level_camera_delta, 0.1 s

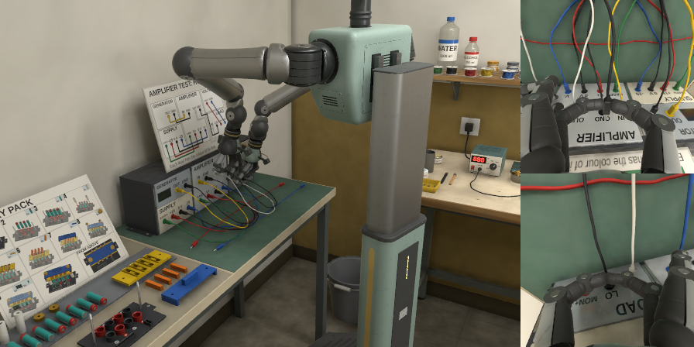R -80 762 1940, -26 96 5, -61 -13 -78, 0, tips 0 -8 129, 23 93 137, 0 4 130, -23 93 136. L -155 649 1717, -25 97 7, -57 -8 -82, 5, tips 0 13 128, 23 -77 145, 0 -10 131, -23 -76 146. Base. Camera 815, -1 36 93, 100 3 0

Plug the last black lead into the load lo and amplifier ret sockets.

R526485489500531499514t500492500i500507495m500511500r500509493 L509499521500500500495t500492495i500500500m500515491r500500500 B500500500
